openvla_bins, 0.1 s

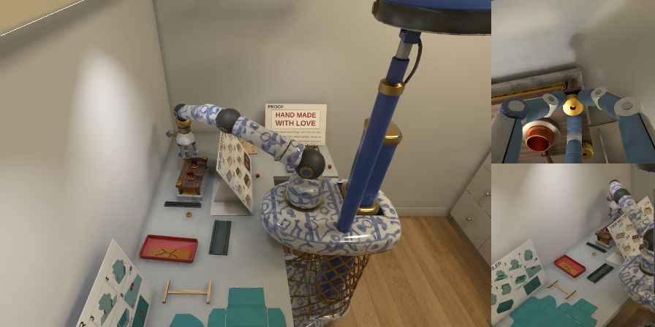R -293 -37 1481, -2 79 62, 70 -43 57, 19, tips 0 -18 146, 16 6 146, -15 10 146. Base. Camera 993, 1 -78 -62

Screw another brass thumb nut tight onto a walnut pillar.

128 128 128 129 136 133 8 128 132 126 123 126 125 132 125 125 128 128 128
